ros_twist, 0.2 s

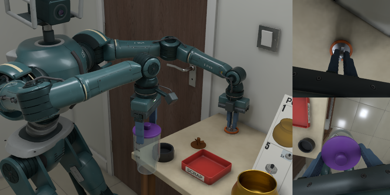R 466 -125 215, 0 0 -100, 5 -100 0, 82. L 605 356 30, 1 -1 -100, 99 -15 1, 12. Base. Camera 903 -986 781, -41 81 -43, 89 45 -1

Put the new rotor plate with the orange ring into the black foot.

right_twist: {linear: {x: 0.000, y: 0.000, z: 0.000}, angular: {x: 0.00, y: 0.00, z: 0.00}}
right_gripper: {position: 0.070}
left_twist: {linear: {x: -0.002, y: -0.006, z: 0.089}, angular: {x: 0.00, y: 0.00, z: -0.04}}
left_gripper: {position: 0.007}
cmd_vel: {linear: {x: 0.000, y: 0.000}, angular: {z: 0.00}}
